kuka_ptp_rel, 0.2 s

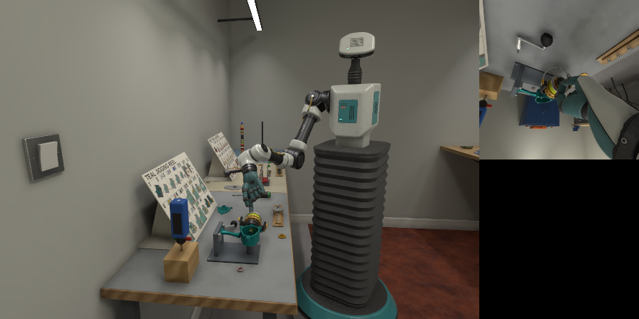R joints 29 7 84 45 -70 159, 676 -163 943, 86 50 0, -17 30 -94, 0, tips 32 78 95, 25 109 122, 5 40 64, -10 37 59, -22 37 55. Torso joints 390. Base. Camera 1449 421 1300, -76 -61 -21, -62 78 -2

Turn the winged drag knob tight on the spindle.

PTP_REL {A1 0.07, A2 0.05, A3 -0.33, A4 0.12, A5 0.17, A6 -0.21}
SET_index({index_x 0.2, index_y -1.2, index_z 0.4})
